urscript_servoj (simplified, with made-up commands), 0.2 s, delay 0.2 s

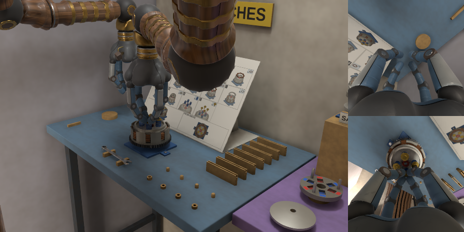R joints -39 43 -32 60 22 -99 162, 500 366 930, -1 0 -100, -8 -100 0, 10, tips 0 -15 178, 16 0 179, 0 14 178, -13 0 177. L joints 78 55 -82 79 53 -90 -5, 614 643 933, 0 0 -100, -100 6 0, 26, tips 0 23 179, 23 0 179, 0 -23 179, -23 0 179. Torso joints 516. Base. Camera -71 -396 1307, 62 70 -36, 75 -66 1
right: servoj([-0.6839, 0.7583, -0.5653, 1.0549, 0.3873, -1.7197, 2.8279])
right: rq_move(243)
right: set_thumb([0.000, -0.015, 0.178])
right: set_index([0.016, 0.000, 0.179])
right: set_middle([0.000, 0.014, 0.178])
right: set_ring([-0.013, 0.000, 0.177])
left: servoj([1.3588, 0.9559, -1.4234, 1.3830, 0.9334, -1.5775, -0.0816])
left: rq_move(221)
left: set_thumb([0.000, 0.023, 0.179])
left: set_index([0.023, 0.000, 0.179])
left: set_middle([0.000, -0.023, 0.179])
left: set_ring([-0.023, 0.000, 0.179])
set_torso([0.516])
set_base([0.000, 0.000, 0.0000])

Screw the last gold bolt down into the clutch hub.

right: servoj([-0.6783, 0.7593, -0.5750, 1.0617, 0.3943, -1.7250, 2.8238])
right: rq_move(239)
right: set_thumb([0.000, -0.016, 0.179])
right: set_index([0.015, 0.000, 0.178])
right: set_middle([0.000, 0.016, 0.179])
right: set_ring([-0.015, 0.000, 0.179])
left: servoj([1.3596, 0.9560, -1.4235, 1.3846, 0.9333, -1.5781, -0.0809])
left: rq_move(220)
left: set_thumb([0.000, 0.022, 0.179])
set_base([0.000, 0.000, -0.0005])
